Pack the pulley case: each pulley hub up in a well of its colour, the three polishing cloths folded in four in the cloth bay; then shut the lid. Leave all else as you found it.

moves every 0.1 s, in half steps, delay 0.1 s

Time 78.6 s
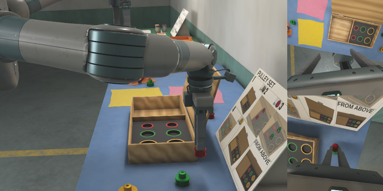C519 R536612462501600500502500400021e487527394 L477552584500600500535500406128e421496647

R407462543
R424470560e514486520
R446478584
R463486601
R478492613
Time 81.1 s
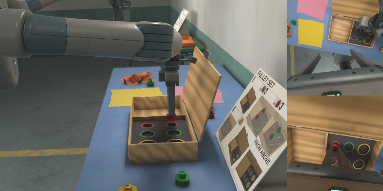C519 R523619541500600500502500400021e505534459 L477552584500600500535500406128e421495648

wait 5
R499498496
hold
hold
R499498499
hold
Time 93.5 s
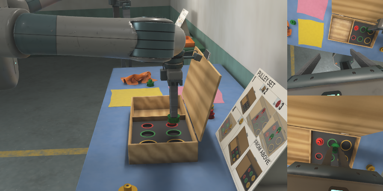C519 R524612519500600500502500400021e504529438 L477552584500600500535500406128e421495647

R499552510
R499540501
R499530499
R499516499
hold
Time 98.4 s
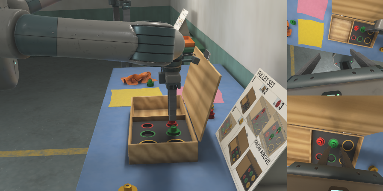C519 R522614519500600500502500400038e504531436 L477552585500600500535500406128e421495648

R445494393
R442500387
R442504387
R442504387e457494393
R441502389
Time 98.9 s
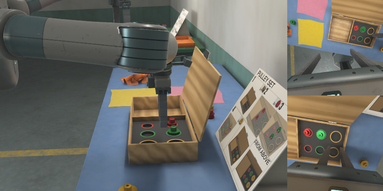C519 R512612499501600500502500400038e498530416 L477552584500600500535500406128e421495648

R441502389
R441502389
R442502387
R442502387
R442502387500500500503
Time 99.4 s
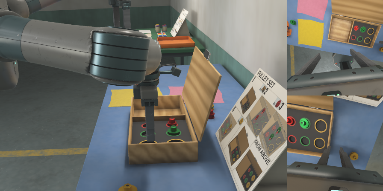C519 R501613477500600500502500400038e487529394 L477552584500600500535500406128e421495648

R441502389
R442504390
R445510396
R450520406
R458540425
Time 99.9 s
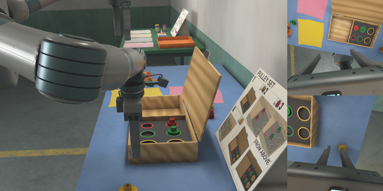C519 R491614455501600501502501400041e469528374 L477552584500600500535500406128e422495647

R470560445
R481574468
R490578485e507514507
R494572494e517514514
R497562500e520516517
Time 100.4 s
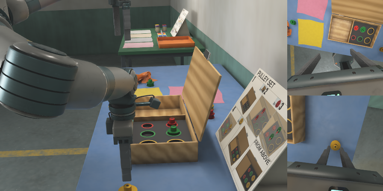C519 R485625444500600501502501400041e460531367 L477552584500600500535500406128e422495648

R497546500
R497532500
R496518501
hold
hold
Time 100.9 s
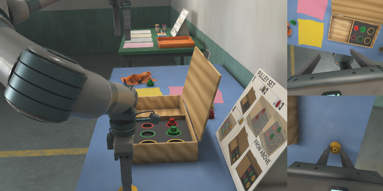C519 R485635443500600500502500400041e463533369 L477552584500600500535500406128e422495647

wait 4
R499498501
hold
hold
R497496503500500500493
hold
hold
R499498501500500500493
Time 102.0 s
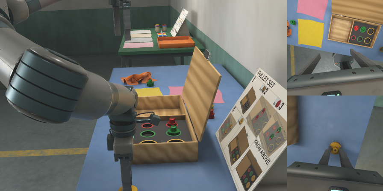C519 R485635444500600501502501400034e463533369 L477552584500600500535500406128e422495647

hold
R499498501500500500493
hold
R499498501500500500493
hold
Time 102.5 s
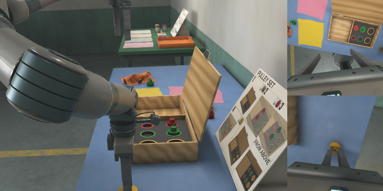C519 R485635444500600501502501400022e463533369 L477552584500600500535500406128e422495647

hold
R497498500499500499504
hold
hold
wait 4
R499488501
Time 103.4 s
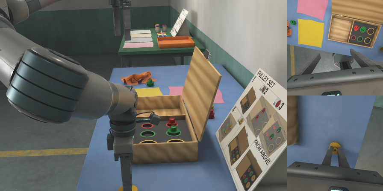C519 R485635444500600500502500400021e463533369 L477552584500600500535500406128e422495647

R499478501
R500460506
R500446506
R500428506
R501416507
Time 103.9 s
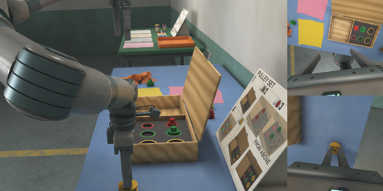C519 R485630444500600500502500400021e462532368 L477552584500600500535500406128e422495647

R507408515
R512406525
R524420544
R537438562
R550462580e583488570
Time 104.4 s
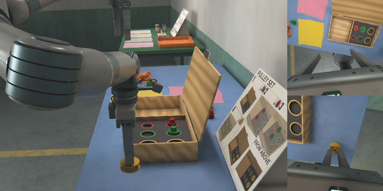C519 R488613449501600500502500400021e463528368 L477552584500600500535500406128e422495647

R560478593
R565488600
R566492604
R568494605
R568494605
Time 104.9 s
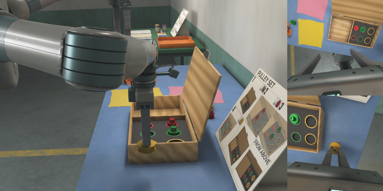C519 R502610469500600500502500400021e483527388 L477552584500600500535500406128e422495647

R568494605
R568494605e566498607
R568494605
R568494605
R560502598
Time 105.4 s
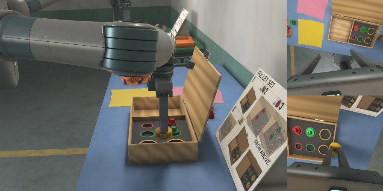C519 R515609487500600500502500400021e493527404 L477552584500600500535500406128e421496647

R555514587
R539532563
R524548541
R512554520
R504554507
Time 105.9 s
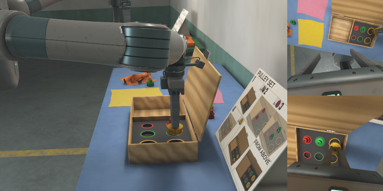C519 R524615501500600500502500400021e500530421 L477552584500600500535500406128e421496647

R500544500
R499532499
R497518500
hold
hold
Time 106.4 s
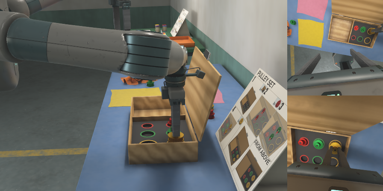C519 R524622502500600500502500400021e500534422 L477552584500600500535500406128e421496647

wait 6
R499498499
R499500499
R499504499
R499508499
R499512499
R499512499
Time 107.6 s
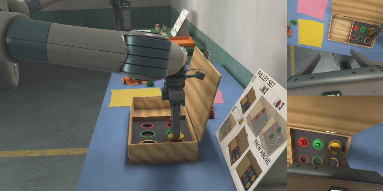C519 R524623502500600500502500400021e500535422 L477552584500600500535500406128e421496647

R497514500
R497512500
R497514500
R497512500
R497512500
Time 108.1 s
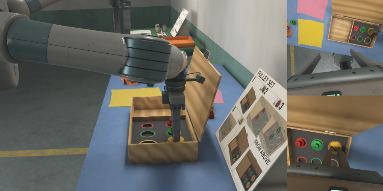C519 R524627502500600500502500400021e500537423 L477552584500600500535500406128e421496647

R497512500
R497510500
R497496500
hold
hold
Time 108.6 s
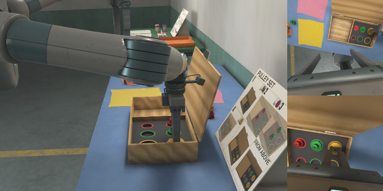C519 R524628502501600500502500400021e500538423 L477551584500600500535500406128e421496647

hold
hold
hold
R497498500500500500517
hold
hold
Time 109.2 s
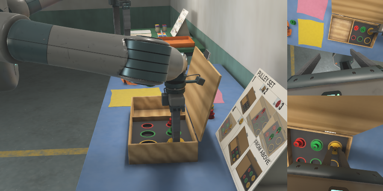C519 R524628502500600500502500400038e500538423 L477552584500600500535500406128e421496647

hold
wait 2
R499488499
R499478499
R500464500
R497450500
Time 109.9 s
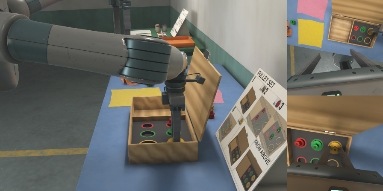C519 R524626501500600500502500400038e500537423 L477552584500600500535500406128e421496647

R497436500
R493424499500498500505
R484412496500496500500
R472404495500490500513
R456400491500486500500
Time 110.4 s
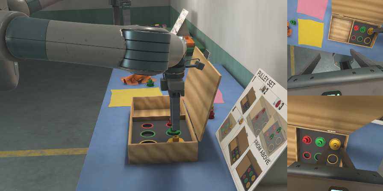C519 R523613501501600500503500400051e500531421 L477552584500600500535500406128e421496647

R442402488499480501508
R435404486499476501500e491448477 Le504504499
R431406485499476501507
R428406485499474501500
R428408485500476500506
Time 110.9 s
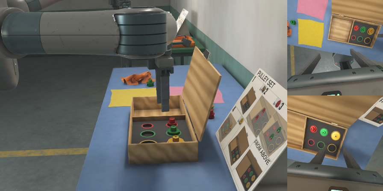C519 R512594499501600500517500401066e499521416 L477552584500600500535500406128e421496647

R435416486500476500500
R442426488500480503503
R452440489500484503500
R460450492499486501500
R469464495499490501500
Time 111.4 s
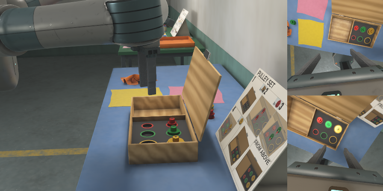C519 R501579497500600501531500405075e497514412 L477552584500600500535500406128e422496647

R477472497
R486482497500496500500
hold
R496496499
hold
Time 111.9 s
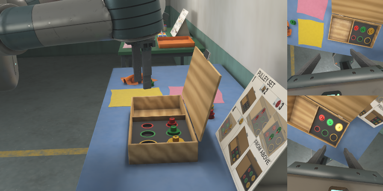C519 R498575496500600500535500406075e496511411 L477552584500600500535500406128e422496647

hold
B501502499
B502507497
B504515494
B507524490
B510533487
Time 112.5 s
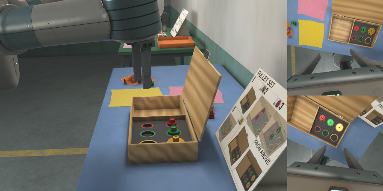C519 R497575498500600501534501406075e495511413 L478551586500600500534500406128e423496650

B512540485
B513546482
B515551479
B517556477
B519561475
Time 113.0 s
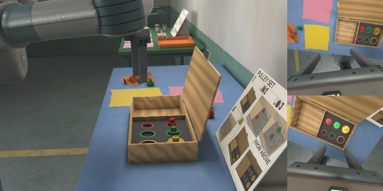C519 R495575514500600500527500404075e488511428 L482552604500600500527500404128e430496669

B520564474
B520567473
B520568473
B521568472
B521567473
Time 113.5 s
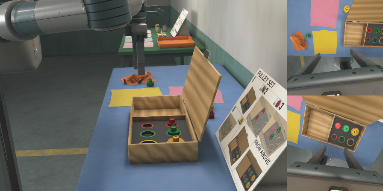C519 R494575538500600500518500402075e478511452 L490552629500600500518500402128e445496698

B520565474
B519562475
B518559476
B516555478
B514549480
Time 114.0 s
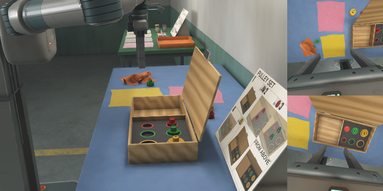C519 R496575561500600500508500400075e472511477 L500552651500600500508500400128e462496725

B513542483
B511535486
B508528489
B506520491
B504512495
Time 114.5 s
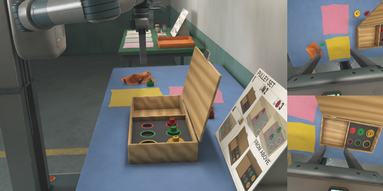C519 R498575574500600500503500400075e469511493 L507552664500600500503500400128e474496741

hold
hold
hold
hold
hold
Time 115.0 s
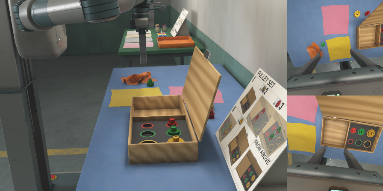C519 R498575574500600500502500400075e468511495 L508551664500600500502500400128e476496743

hold
L497502514500500500492
L496504527500500500476
L495510545
L494514564500500500477
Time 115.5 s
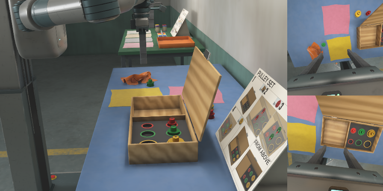C519 R498575575500600500502500400075e468511495 L508552667500600500502500400104e475496744

L492520585
L491524601500500500479
L493526608
L493524608500500500487
L492522596e445524564
